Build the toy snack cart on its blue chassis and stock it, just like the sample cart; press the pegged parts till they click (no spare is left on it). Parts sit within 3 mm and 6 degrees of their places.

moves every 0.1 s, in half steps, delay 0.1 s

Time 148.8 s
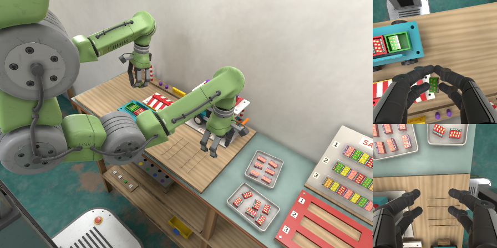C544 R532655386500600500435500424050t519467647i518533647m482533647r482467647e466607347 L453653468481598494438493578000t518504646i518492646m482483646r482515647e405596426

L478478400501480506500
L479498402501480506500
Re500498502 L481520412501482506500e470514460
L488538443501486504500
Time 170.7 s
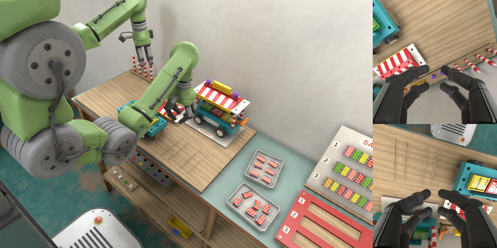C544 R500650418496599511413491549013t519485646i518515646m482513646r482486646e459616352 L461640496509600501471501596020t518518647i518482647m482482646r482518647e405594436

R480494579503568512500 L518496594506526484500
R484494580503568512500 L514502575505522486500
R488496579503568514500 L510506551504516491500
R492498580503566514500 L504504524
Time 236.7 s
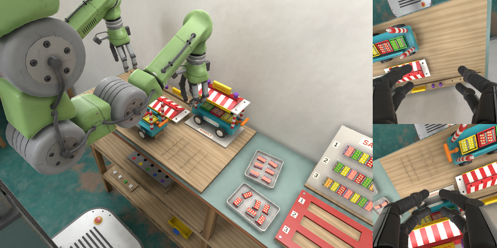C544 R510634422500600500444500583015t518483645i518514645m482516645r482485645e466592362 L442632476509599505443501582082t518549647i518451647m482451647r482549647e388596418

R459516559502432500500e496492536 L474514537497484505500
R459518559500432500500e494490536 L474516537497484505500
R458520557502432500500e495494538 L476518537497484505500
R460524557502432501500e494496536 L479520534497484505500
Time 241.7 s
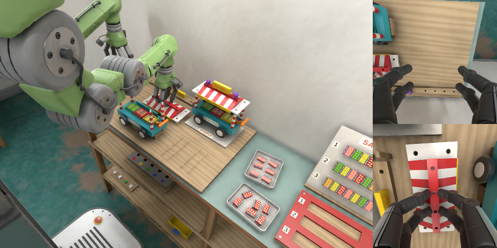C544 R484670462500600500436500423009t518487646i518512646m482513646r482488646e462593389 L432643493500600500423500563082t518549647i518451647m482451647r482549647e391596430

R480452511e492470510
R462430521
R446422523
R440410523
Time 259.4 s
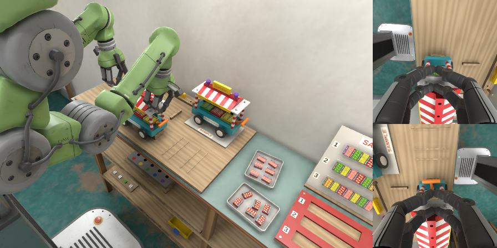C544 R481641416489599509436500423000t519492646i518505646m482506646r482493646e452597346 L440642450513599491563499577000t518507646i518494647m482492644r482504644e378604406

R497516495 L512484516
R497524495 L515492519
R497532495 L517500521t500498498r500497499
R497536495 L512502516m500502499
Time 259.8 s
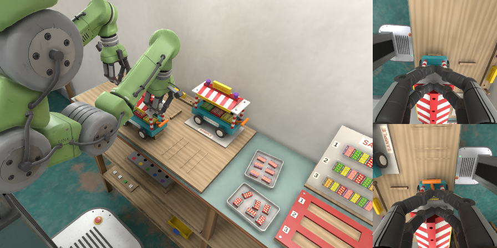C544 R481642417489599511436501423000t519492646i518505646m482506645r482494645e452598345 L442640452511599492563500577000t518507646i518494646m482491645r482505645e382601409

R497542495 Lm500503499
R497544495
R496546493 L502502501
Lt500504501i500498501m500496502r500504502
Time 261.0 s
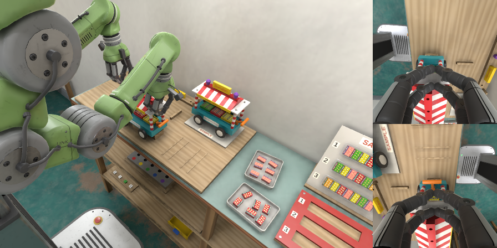C544 R481643417489599513436503423000t519492646i518505646m482506642r482493642e451599345 L444640454511599492563499577000t518507646i518494647m482493646r482505646e383602410

Lt500478486i500533476m500532478r500467477
Lt500486491i500524485m500523486r500476485
Ri500497498 Lt501493496i500515492m500513493r500486492
Rm500499502 Lt501500499i500504498m500503498r500496498
R497532495 Lt500502500i500501499m500500499r500499499
R497518497i500497499 Lr500499499
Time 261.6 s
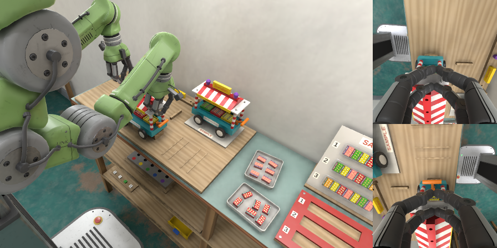C544 R481643417489599513436502423000t519492646i518505646m482506642r482493642e451599345 L444640455511599492563499577000t519508645i518496646m482493646r482505646e383602411

R498504499r500502502 L501506504
R500492500e502500508 L500508502
R505486505e508506517 L500512500t500488493i500517490m500518490r500482489e500502500
R512484516 L497518497t500474483i500535472m500536473r500464472
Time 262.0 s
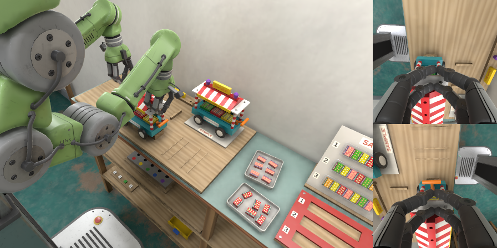C544 R482642417488599510436500423000t519492646i518505646m482507645r482493645e452599345 L445642456511599492563500577000t518509645i518495645m482492645r482505645e383602411

R515490521 L497520495i500534473m500535474r500466473
R515500521t500500501i500501501m500505502r500496502 L495526495t500483490i500525483m500525484r500475483
R512504516t500501501m500503502r500497502 L497530497t500490494i500516490m500516491r500484491
Rr500498501 L495536497t500497498i500507497m500506498r500494498
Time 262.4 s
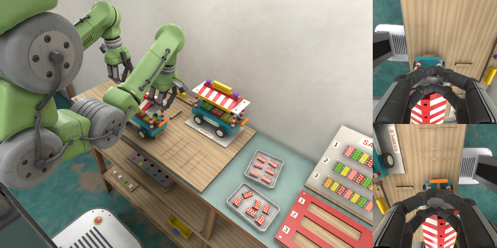C544 R485640420489599509436500423000t519492646i518506646m482507645r482492645e455599351 L445643455512599492563498577000t518507643i518497644m482494642r482503642e383603410

Rt500502500m500499500r500501500 L495538495t500504501i500497502m500497503r500503503
Ri500499500m500498500r500502500 L495538495m500497504r500504504
Rm500497500r500503500 L495538495m500496504
Rt500504497i500493496m500495497r500504497 Lt501488494i500516490m500511496r500490495
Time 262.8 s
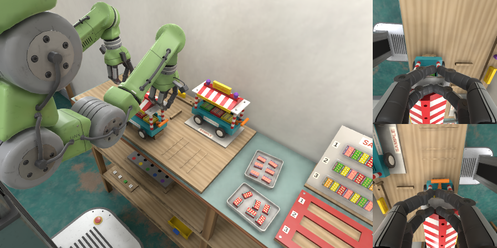C544 R485640421489599509436500423000t519493647i518507647m482509647r482491647e455599351 L445643455514599492563497577000t518511644i518495645m482493641r482503641e383604410

Rt500520488i500471481m500473483r500526483 Lt501473483i500535472m500529480r500472479
Rt500530480i500459468m500462470r500538470 Lt500467476i500542459m500538468r500463467
Rt500522486i500468478m500472481r500528481 Lt500474482i500535470m500532478r500469477
Rt500515491i500477487m500481489r500519489 Lt500481488i500528479m500525487r500476486
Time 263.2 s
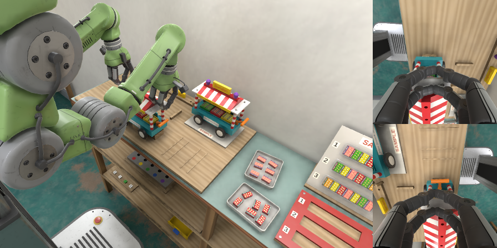C544 R485640421489599509436500423000t519495645i518505645m482505644r482495644e455599351 L445644455514599492563497577000t518506642i518497643m482494638r482502638e382604410

Rt500507495i500487493m500491495r500509495 L495536495t500488493i500520487m500518494r500484493
Rt500500499i500497499m500501500r500499500 L495542495t500494496i500511493m500510499r500491499
Rt500499499i500499499m500502500r500498500 Lt500501500i500502499m500501504r500500504
L495544497t500505502i500496502m500495507r500505507
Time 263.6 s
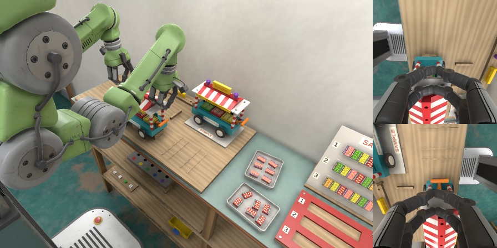C544 R485640421489599509436500423000t519493645i518505646m482506644r482494644e455599351 L445644455514599492563497577000t518507642i518497643m482494638r482503638e382604410

L495544497
Lt500502501m500496507
Rm500499500r500501500 Lt500484491i500522486m500516495r500485494
Rm500498500r500502500 Lt500469480i500540467m500532480r500470479
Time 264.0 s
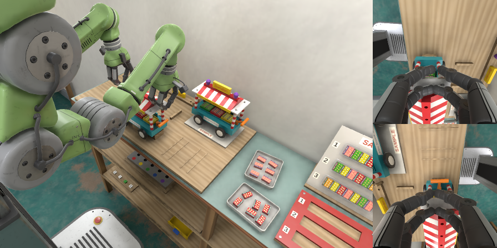C544 R485640421489599510436500423000t519492645i518506645m482508644r482492644e455599351 L445644455515599492564497577001t518511644i518494645m482493638r482503638e382605410

L496532499t500466474i500543457m500539469r500463468
Rt500502500m500498500r500502500 L498514499t500473481i500537468m500534477r500468476
R503504503m500498500r500502500 L498498500t500479486i500530476m500528484r500474483
R500506502m500497500 L499484502t500486491i500523484m500521491r500480490
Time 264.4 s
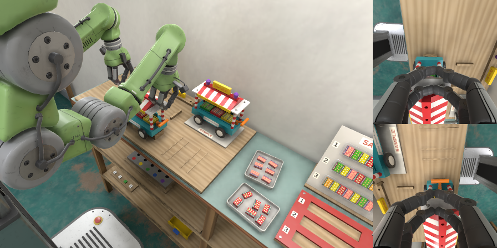C544 R485640421489599509436500423000t519492645i518506645m482507645r482493645e455599351 L444644455513599492563498577000t518506642i518497642m482494638r482503638e382604410

R498512499t500502499i500497499 L500472500t500492495i500515491m500514496r500487495
R497518495m500497499r500502499 L499466496t500498499i500506497m500506500r500494500
R496522493t500502499r500502500 L497474495t500504502i500497503m500497504r500503504
R497528495r500502500 Lt500504502i500496503m500496503r500503503
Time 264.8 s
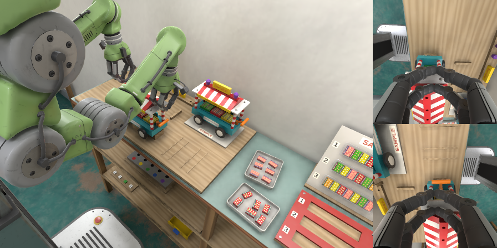C544 R486642422489599510436500423000t519493645i518506645m482506645r482494645e455600351 L445639455511599492563499577000t518508642i518497643m482493642r482504641e383600411

R499534496m500499500
R499538496r500501500 L503502503t500493498i500509496m500509496r500490496
R499542496m500499501 Lt500477487i500531478m500531480r500469479
R499546496r500500501 Lt500465476i500544458m500544461r500457460
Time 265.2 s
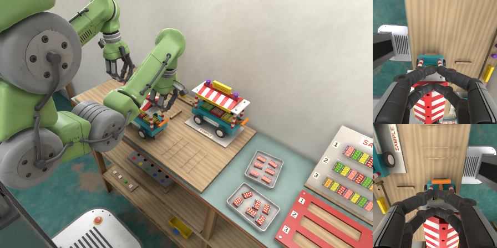C544 R485643421489599512436502423000t519493645i518506646m482506643r482495643e455601351 L444638455511599492563499577000t518510644i518495645m482491644r482506644e384599411

R497546495 Lt500472481i500538467m500538469r500463468
Rt500503499m500500502r500500502 Lt500479486i500531476m500530478r500471477
Lt500486491i500523484m500522486r500478485
Lt500492495i500515491m500514492r500487492
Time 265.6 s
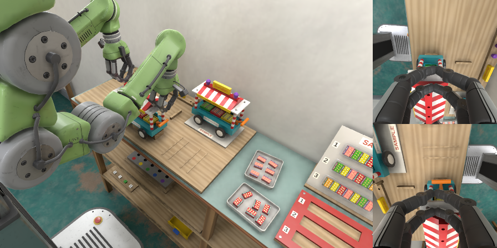C544 R485643421489599513436503423000t519493645i518506646m482506642r482494642e455602350 L444638455511599492563499577000t518506642i518497643m482494642r482503642e384599411

R499544496m500501503r500499503 Lt500499499i500506497m500504498r500496498
Lt500505502i500496502m500496502r500504502
hold
Rm500501503r500498503
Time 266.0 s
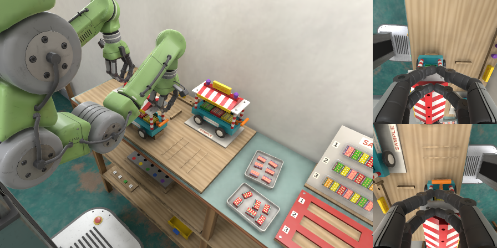C544 R485643422489599513436503423000t519493645i518506646m482506642r482494642e455602350 L444638455511599492563499577000t518509643i518496644m482492643r482505643e384599411

Lt500493497i500509496m500510496r500491496
Rm500502503 L505502505t500477487i500531478m500531480r500469479
Lt500466476i500544459m500544462r500457461
Rr500498503 Li500541461m500541463r500460462
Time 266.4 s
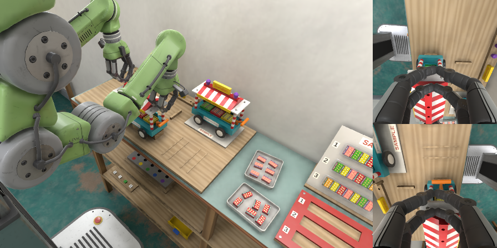C544 R485643422489599513436503423000t519493645i518506646m482506641r482494642e455602350 L444638455511599492563499577000t518507642i518497643m482493643r482503642e384599411

Rr500497503 Lt500476483i500535471m500535472r500467472
Lt500482488i500528479m500527480r500474480
Lt500489493i500521487m500519488r500482488
R497540495m500503503 Lt500495497i500512494m500511494r500490494
R499526496m500503504r500497504 Lt500501500i500502499m500502500r500499500
R500512498 L502498501t500504502i500497502m500497502r500503502
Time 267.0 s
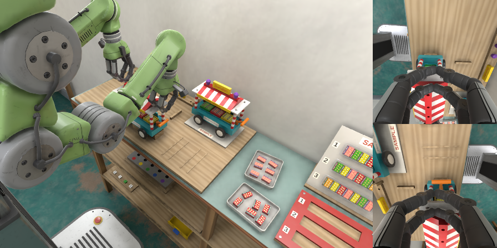C544 R485643421489599513436503423000t519493645i518506646m482506641r482494641e455602350 L444638455511599492563499577000t518508642i518497643m482493642r482504642e384599411

R500498500m500503503 L502486501t500515504i500483505m500485505r500516505
R500486500 L505474503500498500500t500535504i500462506m500465505r500538506
R500476498 L514470507498488499500t500542502i500453503m500456503r500547503
R499468496t500501500 L526472514497476497500i500463499m500466499e521486520
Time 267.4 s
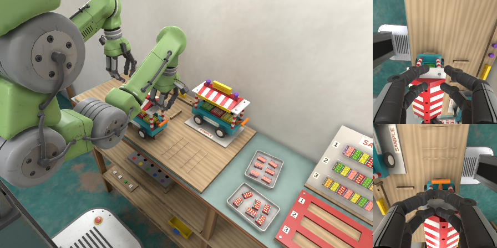C544 R486641422489599510436500423000t519493645i518506646m482509644r482492644e455600351 L445634456511599492562500578042t518532647i518474650m482472648r482527648e384597411

R499466496t500493501i500506501m500507502r500493501 L539484526499468496500t500514499i500481497m500482498r500519498e531494526
R505466495t500480502i500520502m500519503r500481502 L551498531499464496500t500503499m500495498r500506498e536502530
R523476484497500497500t500473500i500528501m500525502r500475501e507490504 L555508534499462494500t500499500i500500499r500500499e521502518
R541490472495500495500t500479500r500480501e510496500 L555512534499462494500t500498500m500501500
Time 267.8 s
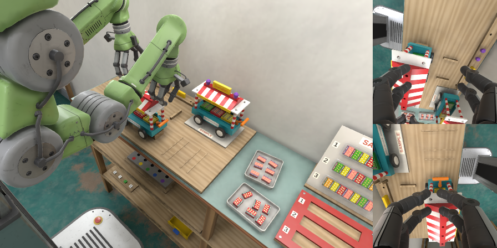C544 R487634421489599509436500423019t519481647i518516647m482519646r482481646e456595352 L455632462516599493541500591090t518553646i518447647m482447647r482553647e390595417

R551498465497500495500t500490499 L553514535499462494500m500501500r500498500
R555506462497500495500m500504500r500496500 L553516535501462494500i500501500m500502500
R555510462495500495500 L553520533501462494500t500499500
R553514465494500493500 L551520531501462494500i500501500r500499500
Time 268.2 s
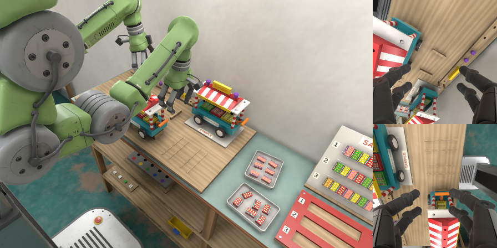C544 R498634413493600506436500423052t519466646i518534647m482534647r482466647e457595351 L468635469520598497514501599087t518552646i518448647m482448646r482551647e397594422

R551518465494500493500t500501500i500499500 L551524533502460493500t500499500m500501500r500499500
R548522468494500493500m500499500r500501500 L551526533502460493500i500501499
R541526472497500495500 L551528531502462493500t500499500i500502499m500501500r500499500
R532528478497500495500 L550528529504462493500r500499500
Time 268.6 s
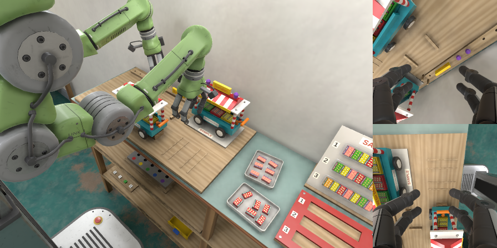C544 R509638406497600502436500423051t519466646i518534647m482534647r482466647e460595350 L479640477524597503485501599085t518551646i518450647m482449646r482551647e404595426

R519526485 L548532530505462495500
R508522492499500496500 L546534530503462495500
R501514496 L544538529504462493500
L543542527504462493500
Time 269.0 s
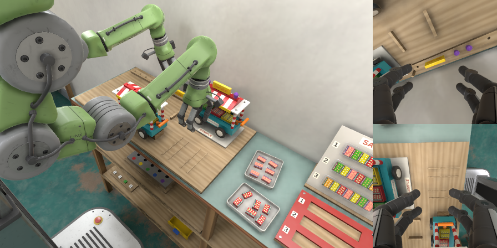C544 R513643403499600501436500423051t519467646i518533647m482534647r482467647e460598349 L489646483525596511461500592083t518550646i518451646m482450646r482550647e412594430

L539544524505462495500
L534546521505464495500
L528546514505468495500
Re502498501 L519544510505472495500e524510505
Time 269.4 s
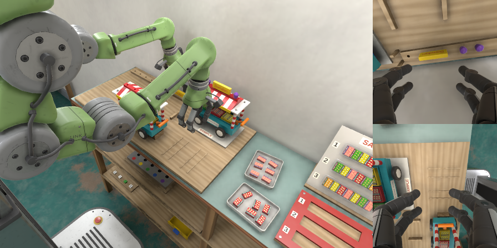C544 R513644403500600501436500423051t519467646i518533647m482534647r482467647e460599349 L499657489524595521434500576083t518550646i518451646m482450646r482550647e419593432

L510538506503476497500
R498498499 L502530501503482497500
L500514500
hold
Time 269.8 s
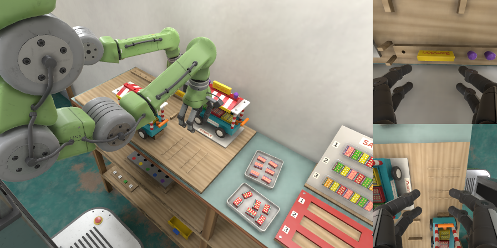C544 R513644403500600501436500423051t519467646i518533647m482534647r482467647e460598349 L502665490522594526423500564083t518550646i518451646m482450646r482550647e423594432

L496498499500500500500
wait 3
L496498499
R495498495 L493496496
R493498496
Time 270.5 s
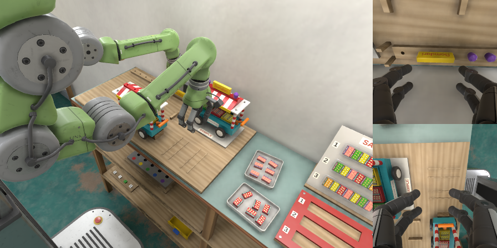C544 R513644403500600501436500423051t519467646i518533647m482534647r482467647e460598349 L501665490522594526423500564083t518550646i518451646m482450646r482550647e423595432

hold
hold
L498498499
Le503484503
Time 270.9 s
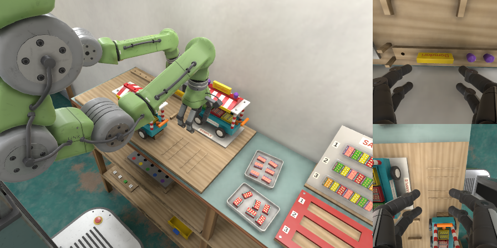C544 R513644402500600501436500423051t519467646i518533647m482534647r482467647e460598349 L501665489522594526423500564083t518550646i518451646m482450646r482550647e422595432

R498498499 L498508499
L498522499
L495534497
L498530499
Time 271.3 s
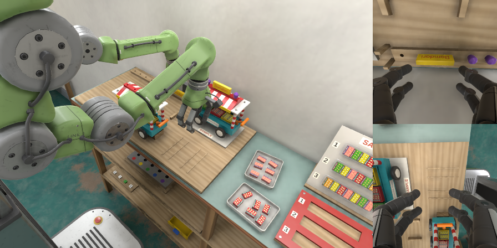C544 R513644402500600501436500423051t519467646i518533647m482534647r482467647e460598348 L501667489522594526423500564083t518550646i518451646m482450646r482550647e423593432

L495522497
hold
L498500499
Li500501500m500501500
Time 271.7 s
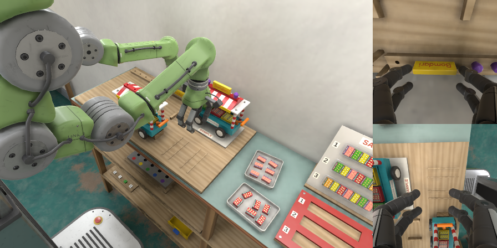C544 R513644403500600501436500423051t519467646i518533647m482534647r482467647e460598348 L500672489522594526423500564083t518550646i518451646m482450646r482550647e423595432

Lt500494500i500506500m500507500r500494500
Lt500489500m500511500r500489500
Li500506500m500505500
Lt500504500i500501500m500505500r500495500
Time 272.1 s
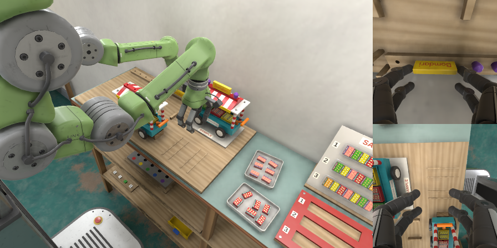C544 R513644402500600501436500423051t519467646i518533647m482534647r482467647e460598348 L501672489522594526423500564074t518545646i518455646m482455646r482545647e423594432

Lt500495500i500515499m500513499r500488499
Lt500476496i500540491m500538490r500464490
Lt500458488i500558476m500555475r500446475
Lt500457486i500558474m500546476r500455476
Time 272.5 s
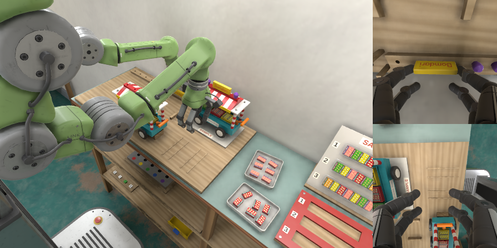C544 R513644402500600501436500423051t519467646i518533647m482534647r482467647e460598348 L501672489522594526423500564070t518544646i518458646m482471645r482529645e423594432

Lt500457487i500557477m500522490r500479490
Lt500464491i500549483m500507499r500492499
Lt500472494i500540489m500499503r500500503
Lt500479498i500531495m500492505r500508505
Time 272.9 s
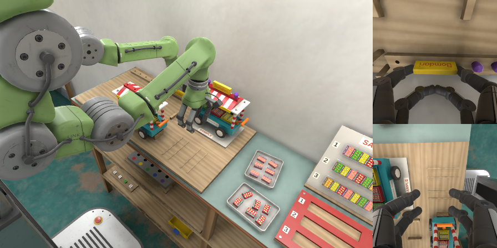C544 R513644403500600501436500423051t519467646i518533647m482534647r482467647e460598348 L501672489522594526423500564069t518543646i518458646m482495638r482506638e423594432

Lt500486499i500521498m500484506r500516506
L498486499t500489500i500517499m500482506r500518506
L498468499t500491500i500515499m500485504r500515504
L495448495t500492500i500514499m500490502r500510502
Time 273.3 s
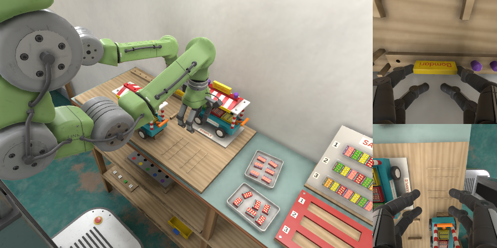C544 R513644402500600501436500423051t519467646i518533647m482534647r482467647e460598348 L501671489522594526423500564070t518544646i518457647m482482644r482519644e423594432

L491434490i500512499m500494500r500506500
L485422479t500493499m500495500r500505500
L475414465500498500500i500511499
L465414449t500493500
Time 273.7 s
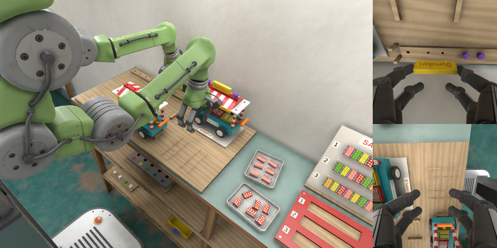C544 R513644403500600501436500423051t519467646i518533647m482534647r482467647e460598348 L498655486522594527423500564071t518544647i518457647m482471646r482529646e419594429

L458420438t500490500i500515499m500502500r500498500
L453428431t500487499i500519498m500507499r500493499
L449436426t500484498i500523497m500511498r500489498e457504459
L448442422t500485498i500522497m500508498r500492498e457506459
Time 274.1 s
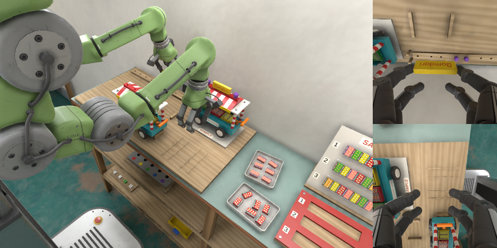C544 R513644402499600501436500423051t519467646i518533647m482534647r482467647e460598349 L489638473523594527423500564071t518544647i518457647m482474645r482527646e410594421

L448448420t500488499i500518498m500501500r500499500
L446454418t500490499i500516498m500495501r500505501
L443460415t500491500i500514499m500493502r500507502
L442468413t500492500i500513499m500494501r500506501e448506463
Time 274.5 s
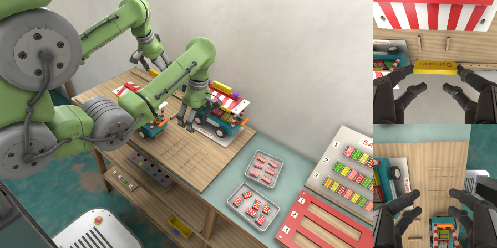C544 R513644402499600501436500423051t519467646i518533647m482534647r482467647e460597349 L477627456523593527423500564071t518544647i518457647m482476645r482524645e398595411

L443478415t500493500i500512499m500495501r500505501
L453498431i500511499r500504500
L468518452m500497500
L481522474t500490499i500515498m500502499r500498499
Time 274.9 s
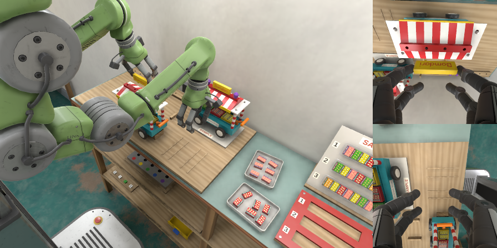C544 R513644402500600501436500423051t519467646i518533647m482534647r482467647e460598349 L466625440523593527423500563071t518544647i518457647m482471646r482530646e385596404

L493512489t500486499i500519498m500507499r500492499
Lt500483498i500525496m500512497r500487497
Li500524496m500510498r500490498
Lt500486499i500520498m500502500r500498500
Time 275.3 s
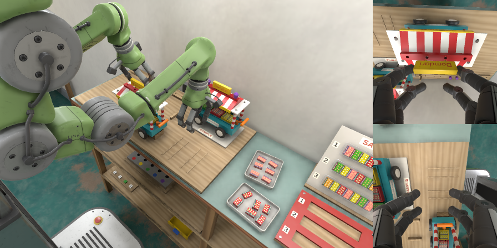C544 R513644403500600501436500423051t519467646i518533647m482534647r482467647e460598349 L465627438522594527423500563070t518544647i518457647m482478644r482522644e382597402

Lt500489499i500517498m500495501r500505501
L496500499t500491499i500514499m500492502r500509502
L493500498t500492500i500513499m500492502r500508502
L493502498i500512499m500494501r500506501
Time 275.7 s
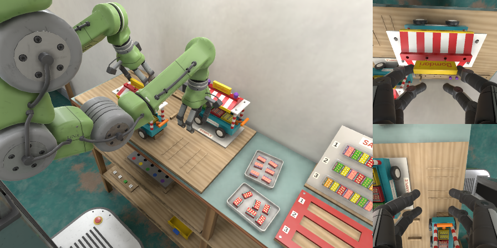C544 R513644402500600501436500423051t519467646i518533647m482534647r482467647e460598349 L465627438522594527423500564071t518544647i518457647m482477645r482524645e382597402

L495504497t500493500i500511500m500496501r500504501
L498508499i500510499m500497500r500503500
L498510499t500490499i500514499m500502500r500499500
L498510499t500486498i500520497m500508498r500492498
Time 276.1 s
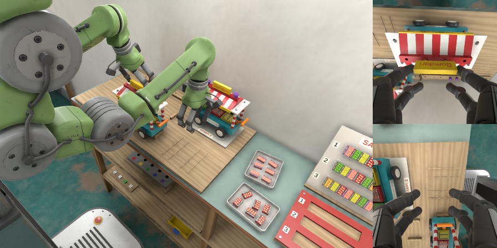C544 R513644402500600501436500423051t519467646i518533647m482534647r482467647e460598349 L464629438522594527423500563071t518544647i518457647m482470646r482530646e381598402

L498510499t500483498i500524496m500512497r500488497
L498508499t500485499i500523497m500508498r500491498
Lt500488499i500519498m500501500r500499500
Lt500490499i500516498m500495501r500505501
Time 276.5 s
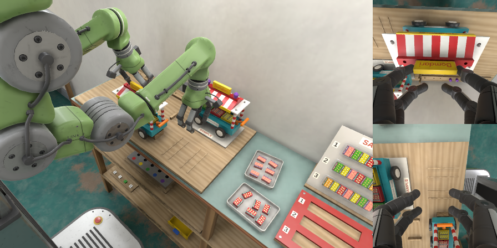C544 R513644402500600501436500423051t519467646i518533647m482534647r482467647e460598349 L464631438522594527423500564070t518543647i518457647m482480644r482520644e381599402

Lt500491500i500514499m500493502r500508502
Lt500492500i500513499m500493502r500507502
Lt500495500i500509500m500497501r500503501
Lt500498500i500503500m500502499r500498499
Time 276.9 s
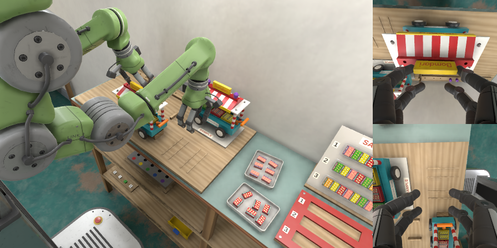C544 R513644402500600501436500423051t519467646i518533647m482534647r482467647e460598349 L464631438522594527423500563071t518544647i518457647m482473646r482528646e381599402

Lt500500499i500499500m500504499r500496499
Lt500501500i500499500m500502499r500498499
Lt500502500i500498500m500500499
Lt500502500i500498500m500498500r500502500
Lt500506500i500494500m500491501r500509501
Lt500508500i500491500m500481502r500519501
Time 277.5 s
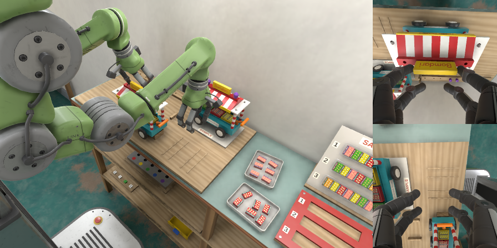C544 R513644402500600501436500423051t519467646i518533647m482534647r482467647e460598349 L464631438522594527423500564076t518547647i518454647m482475644r482525645e381599402

Lt500505500i500494499m500478501r500521501
Lt500501500i500498500m500483501r500516501
Lt500497500i500502500r500509500
Lt500497500i500503500m500496500
